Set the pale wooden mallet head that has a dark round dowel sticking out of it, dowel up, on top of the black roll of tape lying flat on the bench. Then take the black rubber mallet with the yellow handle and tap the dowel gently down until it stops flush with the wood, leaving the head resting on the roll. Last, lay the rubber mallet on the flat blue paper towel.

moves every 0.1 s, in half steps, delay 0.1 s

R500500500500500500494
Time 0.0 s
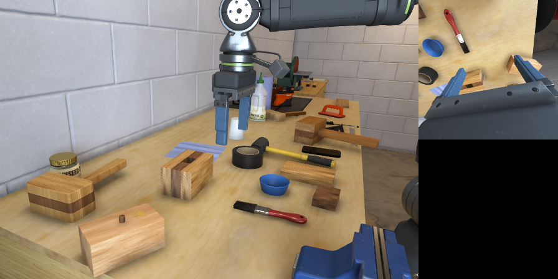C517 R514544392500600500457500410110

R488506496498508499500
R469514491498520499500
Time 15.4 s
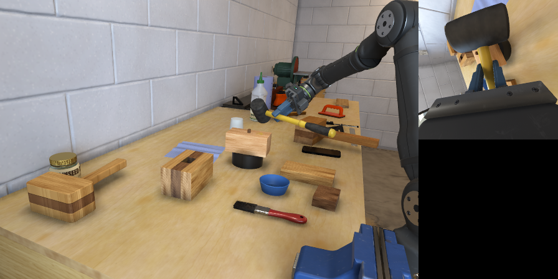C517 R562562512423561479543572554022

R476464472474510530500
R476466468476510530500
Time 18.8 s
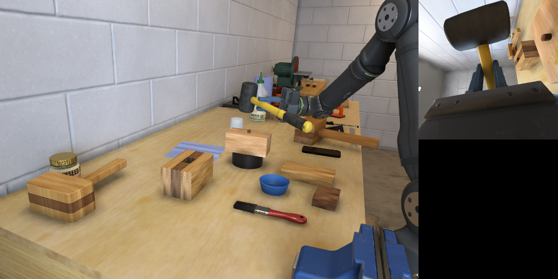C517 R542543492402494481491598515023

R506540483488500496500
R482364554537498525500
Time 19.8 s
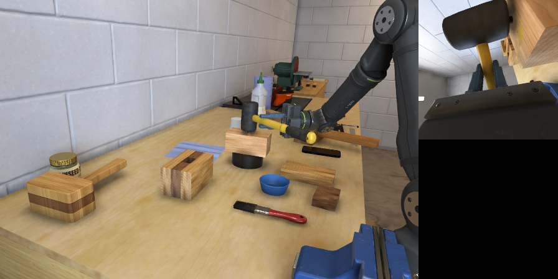C517 R545560483402498482498600499024

R495460515510498503500
R519634440464500478500
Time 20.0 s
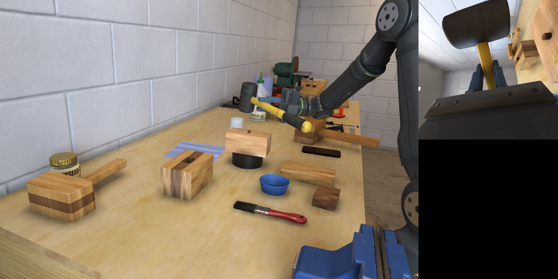C517 R542544491402494481491598515023

R505532485490502497500
R482362554539500524500
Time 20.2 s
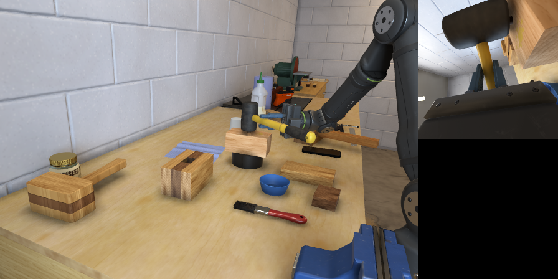C517 R545560483402498483498600499024

R493458514513498502500
R518630442466500479500
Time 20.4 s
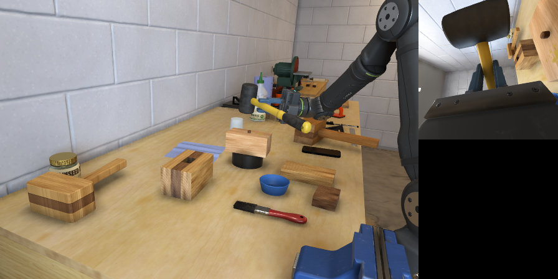C517 R542543490402494481491598515023

R506540483488500496500
R483360556539498526500
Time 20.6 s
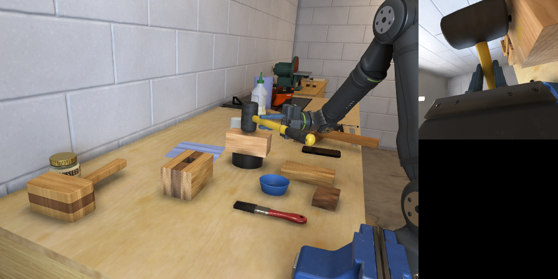C517 R545561483402499482499600500024

R496462513509498504500
R517626444468502480500
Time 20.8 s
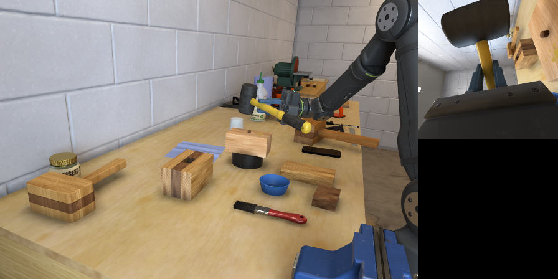C517 R542544490402494481491599515023

R504540482488502496500
R482362554538500523500
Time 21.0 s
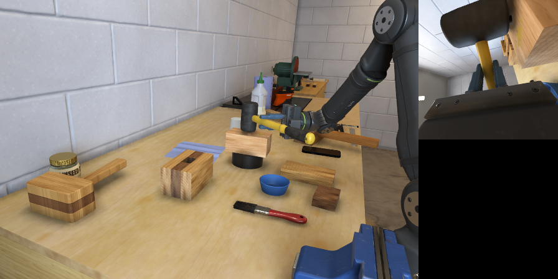C517 R545561483402498483498600500024

R496462513511498501500
R519630443466500479500
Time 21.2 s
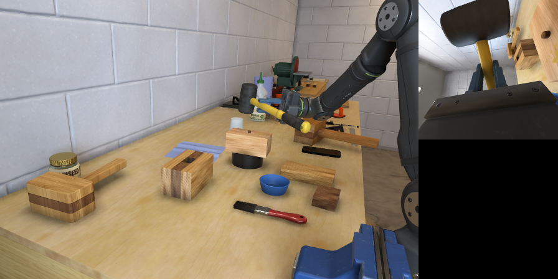C517 R542544490402495481492599514023

R504532487492500498500
R481362556539500524500
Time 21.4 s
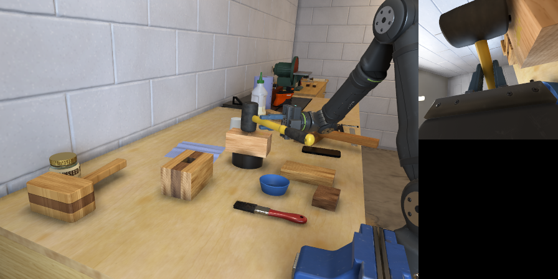C517 R545561482402499482499600499024

R493458514510498503500
R518626442466500479500
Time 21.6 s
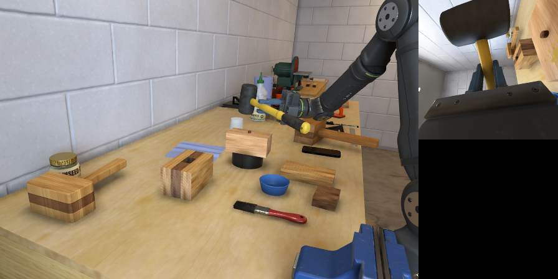C517 R542545490402495481492599514023

R505532485491502500500
R483362556539500526500
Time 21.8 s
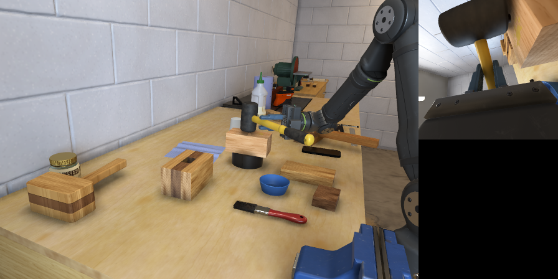C517 R545561482402499482499600499024

R495460515510498503500
R518632442467500477500
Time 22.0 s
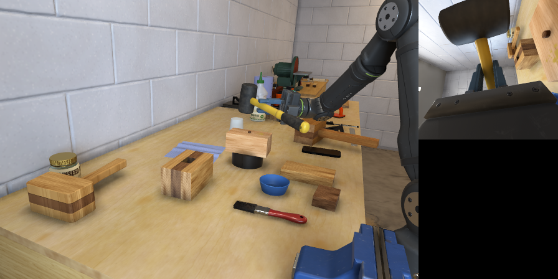C517 R542544489402494481491599514023

R505534485492502498500
R481360556539500526500
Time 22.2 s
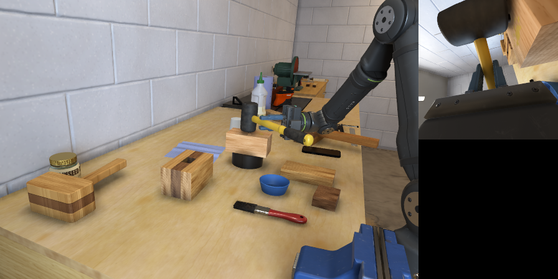C517 R545561482402499482499600500024

R494450517513498506500
R518626442468500480500
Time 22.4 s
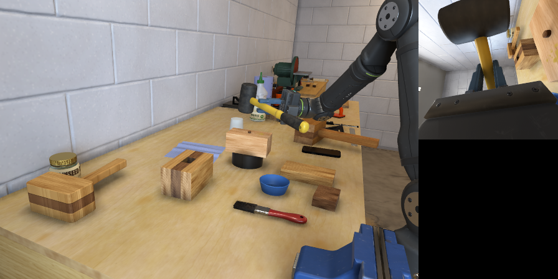C517 R542544489402494481491599515023

R512582461477502488500
R495444520515498510500
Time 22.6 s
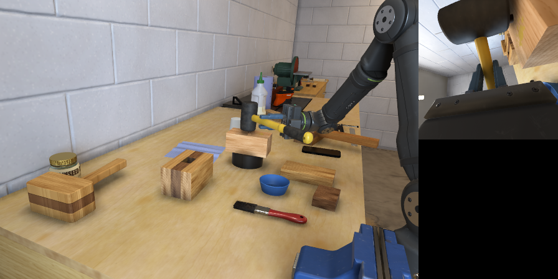C517 R545562481402499483499600499024

R489416535522498511500
R496450518515500510500
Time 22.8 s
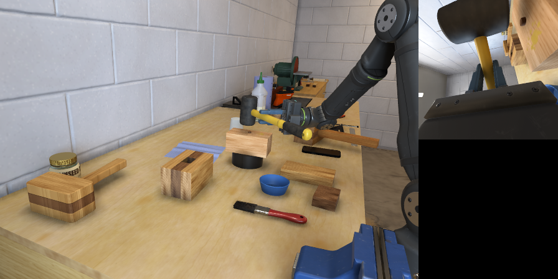C517 R543552485402497481496600507022

R497484505
hold
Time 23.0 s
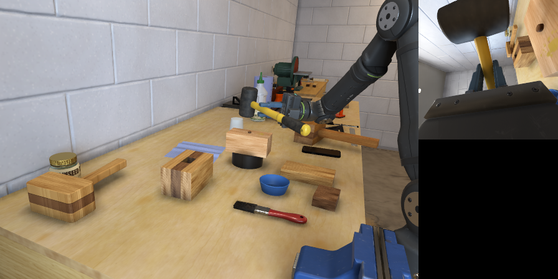C517 R543549487402495482494599510022

hold
hold
R500444509517500511500
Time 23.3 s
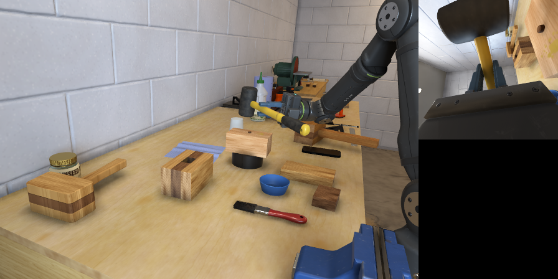C517 R543549487402495482493599510022

R503422508524500514500
R510558467487500489500
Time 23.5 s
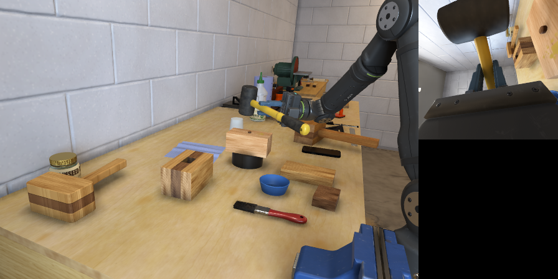C517 R543545487402493481491599514022

R517688435449500468500
R504548482487500496500
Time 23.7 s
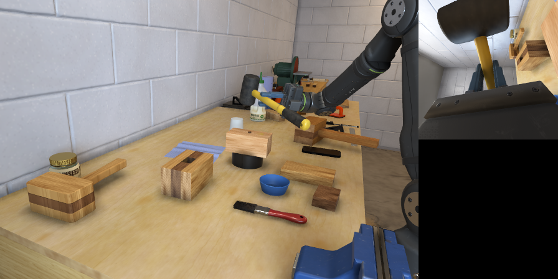C517 R544547485402496481493599513022

R489354544543500526500
R496458509512500504500
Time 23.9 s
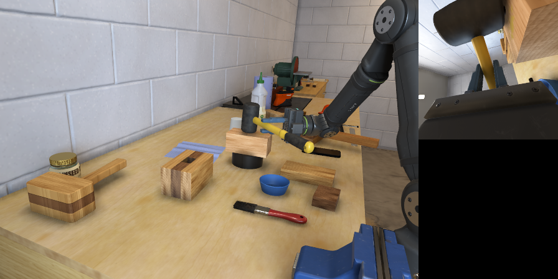C517 R545558482402497482496600503023

R512636453462500477500
R504536488488500496500
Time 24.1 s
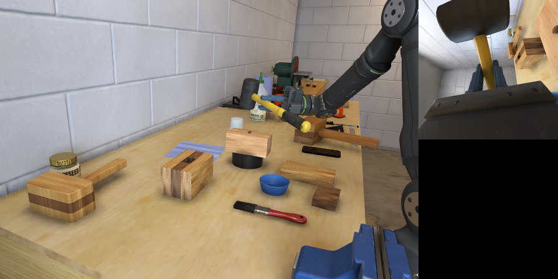C517 R544549484402496481494599513023

R489356544543500526500
R497460510512500504500
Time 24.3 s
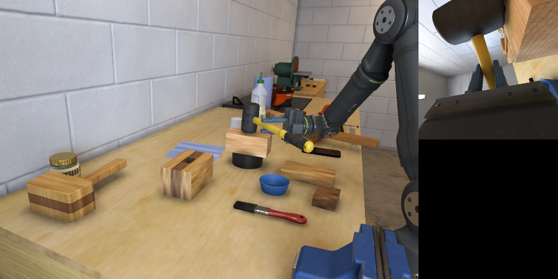C517 R545558481402497482496600503023

R512638453462500477500
R504536488488500496500
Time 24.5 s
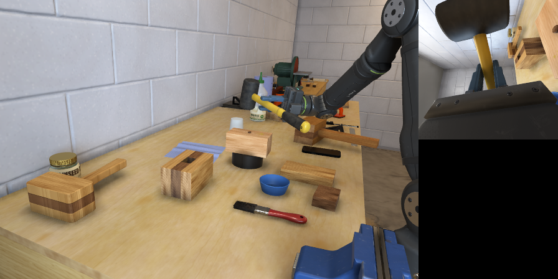C517 R544549484402496481494599512023

R489354546543500526500
R496460509512500504500
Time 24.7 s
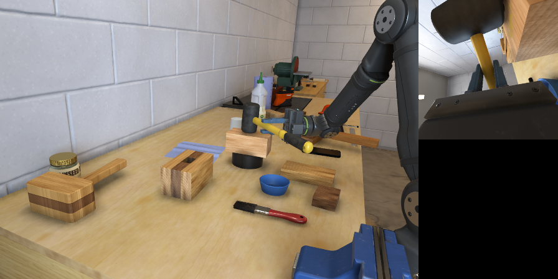C517 R545558481402497482497600503023

R511636450464500478500
R504538487488500496500
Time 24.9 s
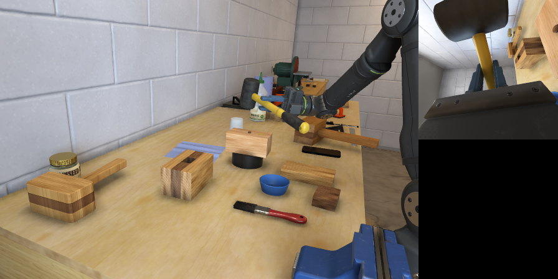C517 R544549484402496481494599513023

R490352547543500526500
R496456512512498504500
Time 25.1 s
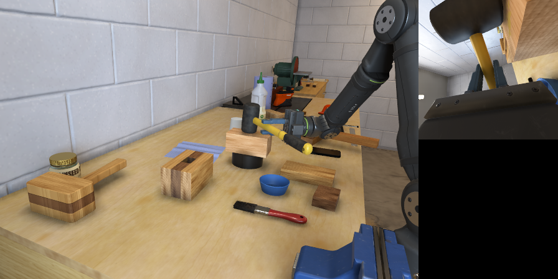C517 R545559481402497482497600503023

R511638450462500477500
R504538487490502497500
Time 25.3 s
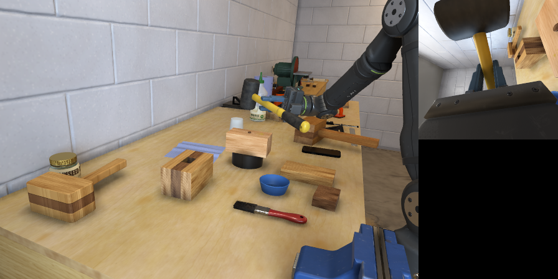C517 R544549484402497481494599512023

R489356544543500526500
R496456512512498504500
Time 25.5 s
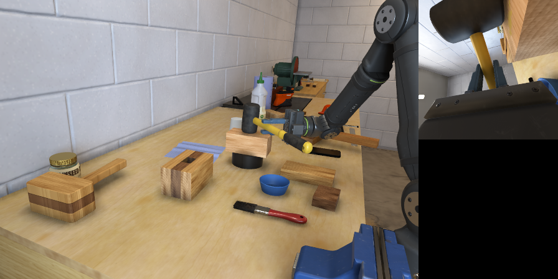C517 R545559480402497483497600503023

R511640450462500477500
R504540487488502496500
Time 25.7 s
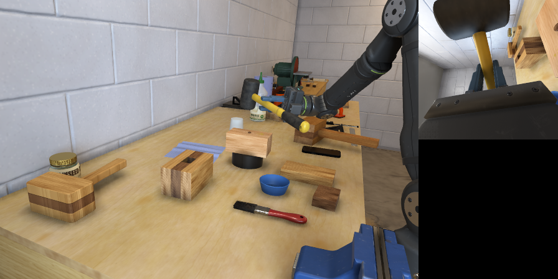C517 R544549483402496481494599513023

R489356546543500526500
R497460510512498504500
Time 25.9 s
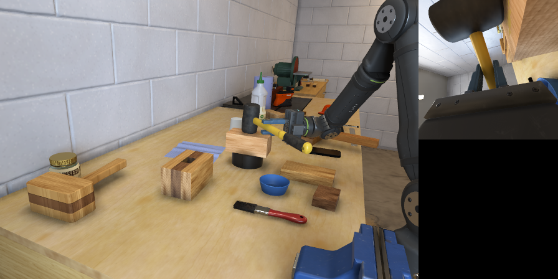C517 R545559480402497483497600503023

R513638451462500477500
R504538487488500496500
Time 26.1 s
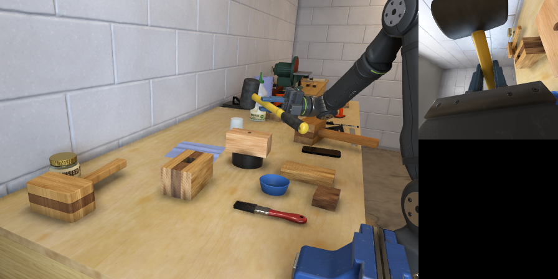C517 R544549483402496481494599513023

R489354546545498527500
R496460509512498504500
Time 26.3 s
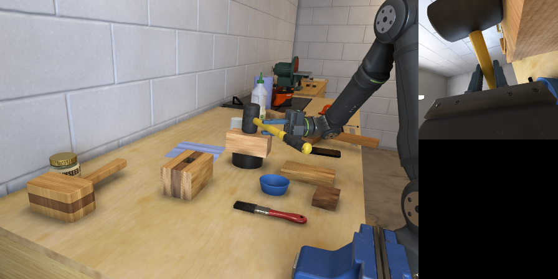C517 R545559480402497482497600503023

R511638450462502477500
R505540485487502496500
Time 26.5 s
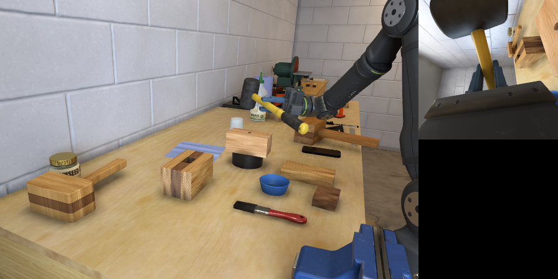C517 R544549483402496481493599513023

R490354547543498526500
R497460510513498502500
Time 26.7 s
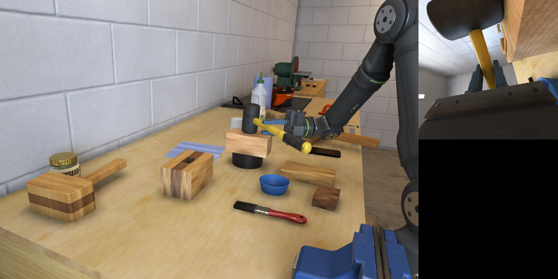C517 R545559480402497483496600503023

R511636450462500477500
R504540484488502496500
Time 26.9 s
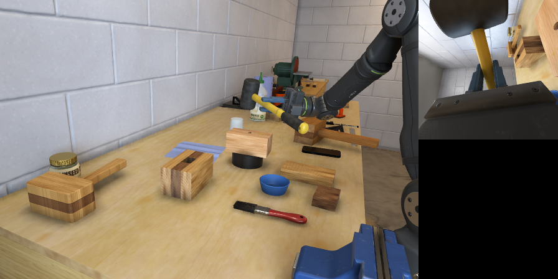C517 R544549483402496481494599513023

R488356547545500527500
R497462510512498504500
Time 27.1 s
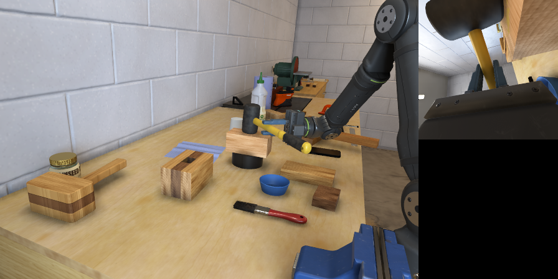C517 R545559480402497482497600503023

R513638451461500476500
R504536487488502496500
